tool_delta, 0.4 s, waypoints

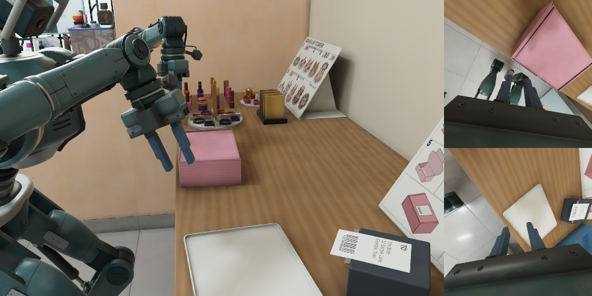R -89 287 677, 37 93 -8, 91 -37 -16, 36. L -141 290 1116, 0 99 -14, 47 -12 -87, 26. Base. Camera 1259, -1 36 93, 100 3 0

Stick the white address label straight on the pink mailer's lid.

R477581535454485518503 L500500501 B500500500
